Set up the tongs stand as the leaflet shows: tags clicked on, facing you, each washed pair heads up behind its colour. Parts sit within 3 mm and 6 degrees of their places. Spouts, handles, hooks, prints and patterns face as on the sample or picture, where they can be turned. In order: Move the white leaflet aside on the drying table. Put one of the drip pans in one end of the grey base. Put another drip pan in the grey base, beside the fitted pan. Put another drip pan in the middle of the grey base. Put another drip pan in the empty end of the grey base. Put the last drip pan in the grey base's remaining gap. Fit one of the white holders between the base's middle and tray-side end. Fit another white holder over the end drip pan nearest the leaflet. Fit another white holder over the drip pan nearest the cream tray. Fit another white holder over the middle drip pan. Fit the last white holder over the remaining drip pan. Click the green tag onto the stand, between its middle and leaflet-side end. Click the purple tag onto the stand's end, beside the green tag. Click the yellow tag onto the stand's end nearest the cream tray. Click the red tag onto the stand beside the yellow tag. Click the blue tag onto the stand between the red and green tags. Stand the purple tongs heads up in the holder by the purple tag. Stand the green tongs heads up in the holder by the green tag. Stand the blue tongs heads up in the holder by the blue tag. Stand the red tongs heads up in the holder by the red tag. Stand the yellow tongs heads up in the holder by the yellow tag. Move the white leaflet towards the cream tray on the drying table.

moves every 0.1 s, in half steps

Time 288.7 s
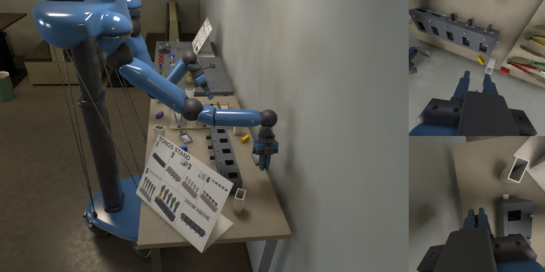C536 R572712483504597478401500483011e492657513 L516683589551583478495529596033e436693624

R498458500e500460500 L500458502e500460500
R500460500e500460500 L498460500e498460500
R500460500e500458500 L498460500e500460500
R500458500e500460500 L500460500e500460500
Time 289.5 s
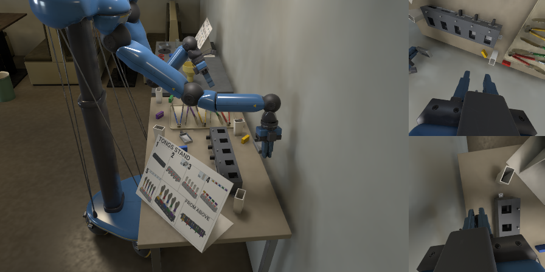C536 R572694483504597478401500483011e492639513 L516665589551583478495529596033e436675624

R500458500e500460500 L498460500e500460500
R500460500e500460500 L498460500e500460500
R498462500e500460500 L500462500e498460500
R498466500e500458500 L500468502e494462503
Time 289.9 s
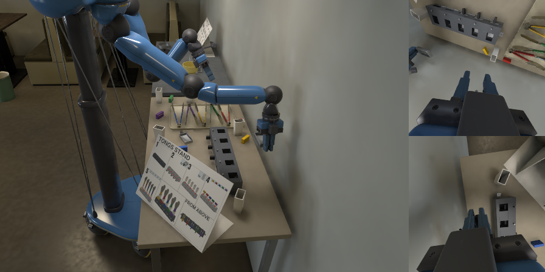C536 R572686483504597478401500483011e492630513 L516657589551583478495529596033e436666624

R500476500e500466500 L500478502e492470503
R500486500e500480500 L498486500e496482502
hold
L500498500
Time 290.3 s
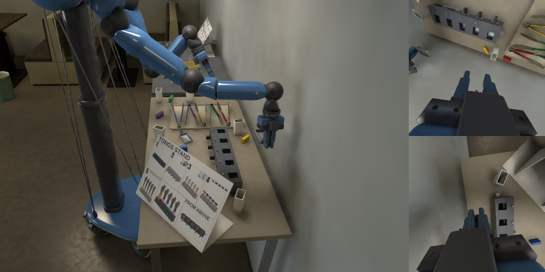C536 R572683482504597478401500483011e492625513 L516654589551583478495529596033e435662625

hold
hold
hold
R493500511498502498500
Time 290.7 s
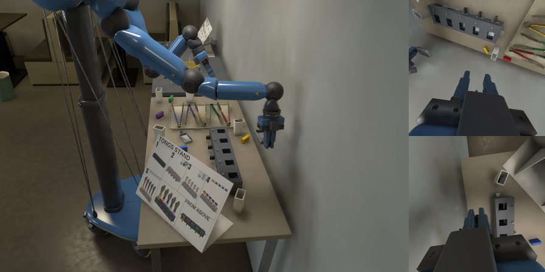C536 R572683482504597478401500483011e492625513 L516654589551583478495529596033e435662625

R483504522496508496500
R466508537495516491500
R448508549493522489500
R432510555491526487500
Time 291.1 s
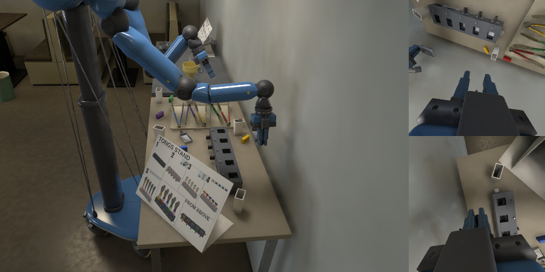C536 R566684490508596473400506494011e483638519 L516654589551583478495529596033e435662625

R422508556491530487500
R416508551491532487500
R413508543491534489500
R412510537493534489500
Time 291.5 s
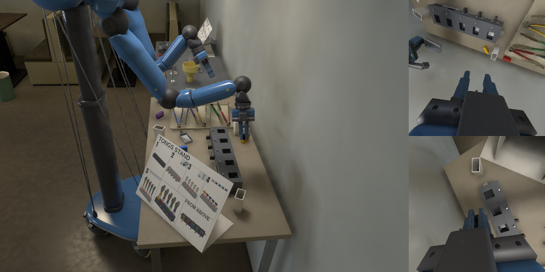C536 R547686501510593465403517517011e465653527 L516654589551583477495529596033e435662625

R412510531495534491500
R411512525497536492500
R411516519499536492500
R414520511499536494500
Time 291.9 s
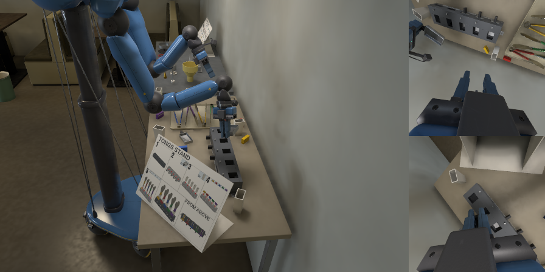C536 R527689507507591460412525541011e448661530 L516654589551583478495529596033e435662625

R417524503500536496500
R424530496502536498500
R429536490504536498500
R433542485506536501500
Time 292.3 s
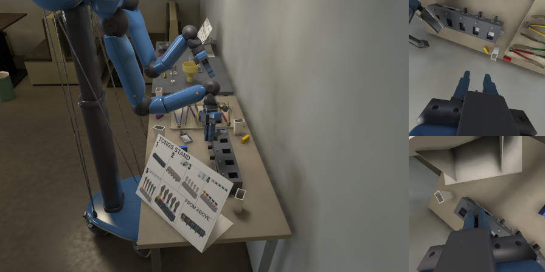C536 R510696506498592460428526564011e435665529 L516654589551583477495529596033e435662625

R440546479508534503500
R448552474508534505500
R455558471510534505500
R461562466509534507500
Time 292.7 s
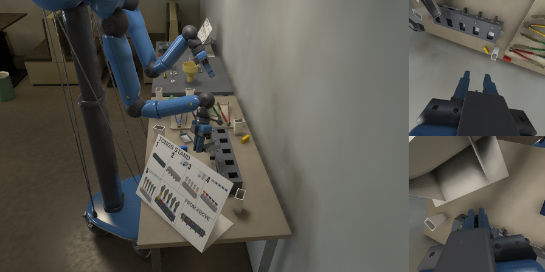C536 R498708501485594468447519583011e428666528 L516653589551583477495529596033e435662625

R470566463511532509500
R480572462511532509500
R486576458511530511500
R494574459513526511500
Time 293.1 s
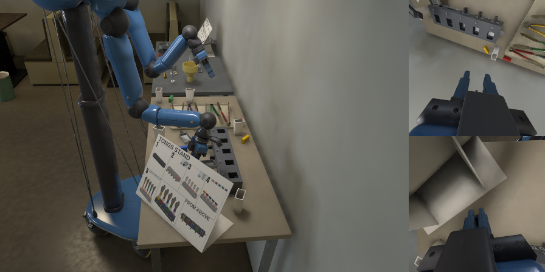C536 R493724492471594482468508594011e433665525 L516653589551583477495529596033e435662625

R502568464511524509500
R507554473509518509500
R510538481505510507500
R511518491502504502500
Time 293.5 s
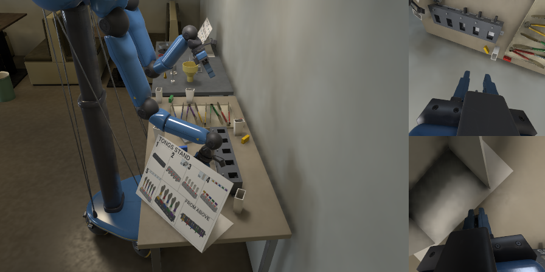C536 R494737485462592493482499598011e445662518 L516654589551583478495529596033e435662625

R510504499
R506498501500500498500
hold
hold
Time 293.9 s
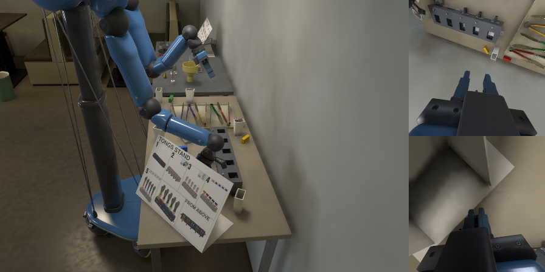C536 R495738485462592494482499598011e447661517 L516654589551583477495529596033e435662625

hold
R506502503
R510504503
R510500501
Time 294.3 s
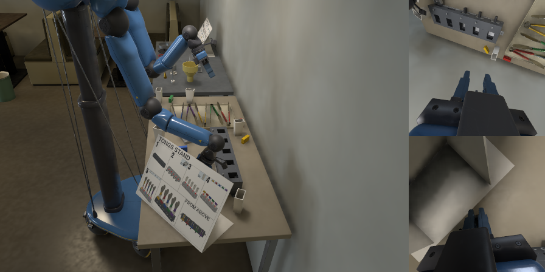C536 R496739486462592494482499598011e448661517 L516654589551583478495529596033e435662625

R510498499500502498500
R508494497
R505492494
R504498498500502496500
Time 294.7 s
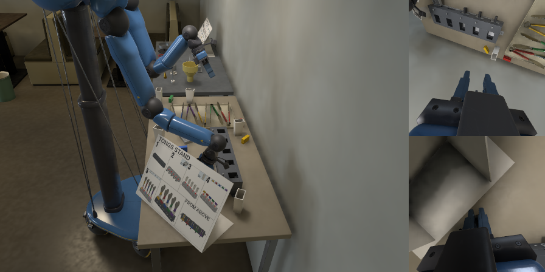C536 R498738485462592494483499599011e449660517 L516654589551583478495529596033e435662625

R506504505499504494500
R507506507499508492500
R507506509501508492500
R503504506
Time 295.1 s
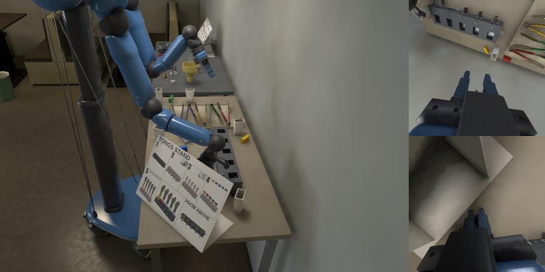C536 R499739486467594496487500599011e448661517 L516654589551583478495529596033e435662625

R500500502500502498500
hold
hold
R506504505501502494500
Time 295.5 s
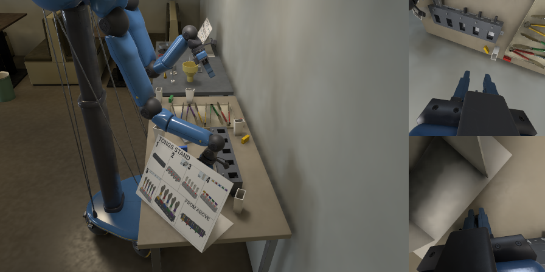C536 R499739487467594496488500599011e447661517 L516654589551583478495529596033e435662625

R511510507501504490500
R517510506501504490500
R522508504501502492500
R534506504501500492500
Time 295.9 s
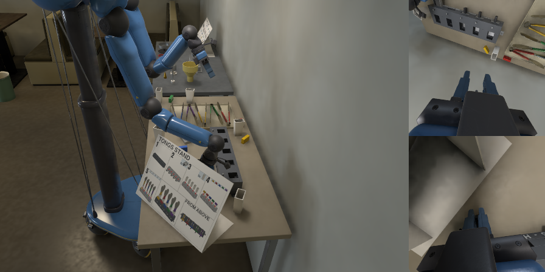C536 R503742488474596497491500600011e448661517 L516653589551583478495529596033e435662625

R544504505501498494500
R550504505501500494500
R550502505
R544500505500500496500
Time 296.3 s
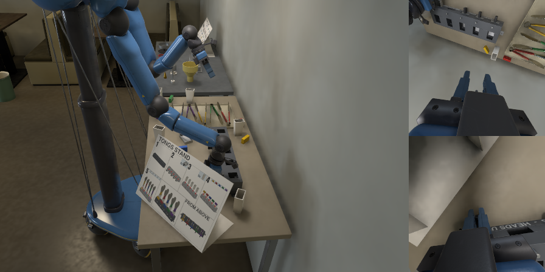C536 R513743489477597498491500600011e457657515 L516654589551583478495529596033e435662625

R536500504
R524498503
R514498502
R506498501
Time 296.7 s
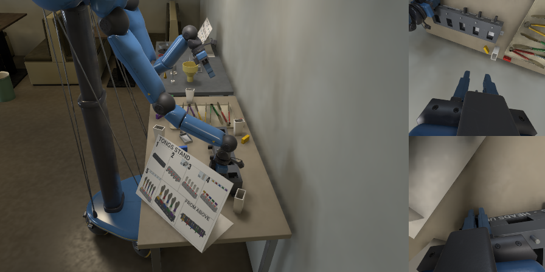C536 R519743489478598498490500600011e463653514 L516654589551583478495529596033e435662625

hold
hold
hold
R502500500500500500522
hold
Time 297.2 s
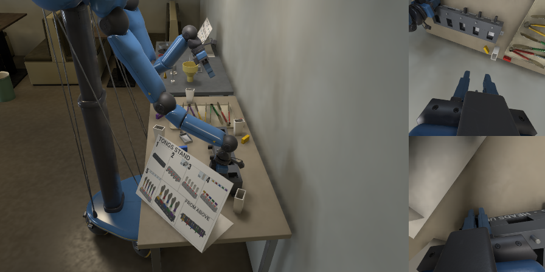C536 R519743489477597498490500600011e463653514 L516653589551583478495529596033e435662625

hold
hold
hold
R500500500
